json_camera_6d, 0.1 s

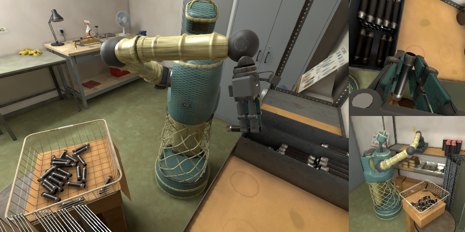R 232 28 521, 18 97 17, -64 25 -73, 21. Base. Camera 1587, 6 -81 -58
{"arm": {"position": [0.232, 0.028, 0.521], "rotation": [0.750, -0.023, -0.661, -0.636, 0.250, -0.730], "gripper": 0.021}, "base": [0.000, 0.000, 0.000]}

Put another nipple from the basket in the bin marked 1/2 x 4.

{"arm": {"position": [0.247, 0.030, 0.526], "rotation": [0.767, 0.041, -0.640, -0.624, 0.278, -0.730], "gripper": 0.000}, "base": [0.000, 0.000, 0.000]}
